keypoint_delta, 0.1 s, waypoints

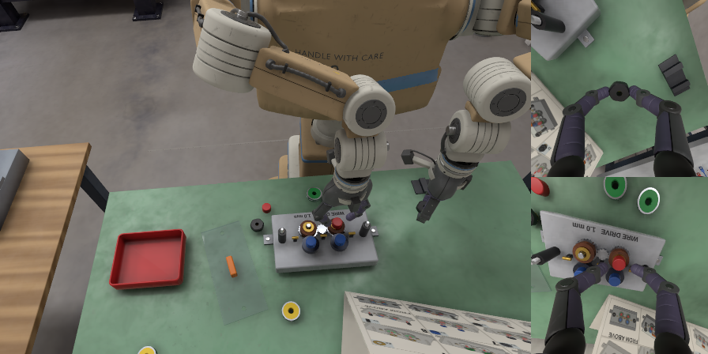R 126 648 332, 0 100 1, 97 0 24, 33, tips 0 -25 146, 0 25 147. L 310 643 354, 0 100 0, 50 0 86, 25, tips 0 21 146, 0 -21 147. Base. Camera 731, -4 82 56, 100 5 0

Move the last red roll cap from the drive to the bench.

R501512500502500502494500498t500503500i500497500 L500500500493500487507500512t500484495i500524490 B501500500
